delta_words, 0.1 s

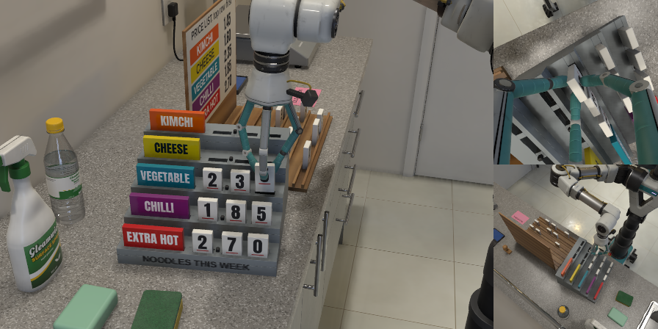R 33 585 1006, -4 100 1, -92 -3 -39, 16, tips 0 -15 197, 12 6 198, -13 7 199. Base. Camera 728, 0 49 87, 100 0 0

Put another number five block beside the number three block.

R down 4 close 14t500503500i493496498m504500500 B500500500
